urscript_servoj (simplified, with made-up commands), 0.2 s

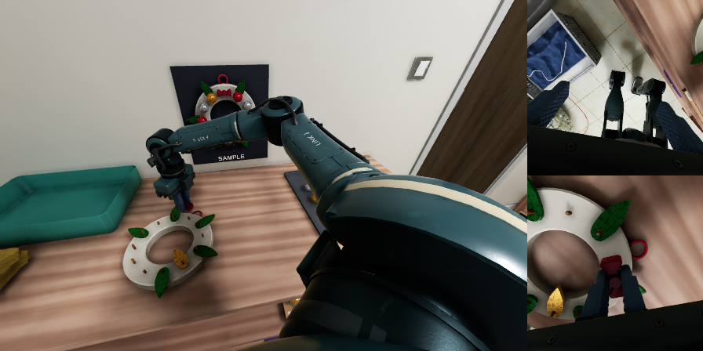R joints 99 37 -111 76 -79 76 14, 554 -241 92, 0 0 -100, 39 -92 0, 16. L joints 140 49 -108 110 -54 98 -121, 362 206 346, 0 0 -100, 0 -100 0, 110. Torso joints 342. Base. Head -50 35. Camera 86 -68 507, 53 -63 -57, -77 -64 0
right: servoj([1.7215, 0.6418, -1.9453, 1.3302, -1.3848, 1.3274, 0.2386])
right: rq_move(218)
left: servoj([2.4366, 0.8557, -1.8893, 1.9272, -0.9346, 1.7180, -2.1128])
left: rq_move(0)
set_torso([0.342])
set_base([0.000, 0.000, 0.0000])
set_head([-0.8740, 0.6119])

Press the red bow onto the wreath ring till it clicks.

right: servoj([1.7181, 0.6420, -1.9461, 1.3303, -1.3867, 1.3237, 0.2400])
right: rq_move(235)
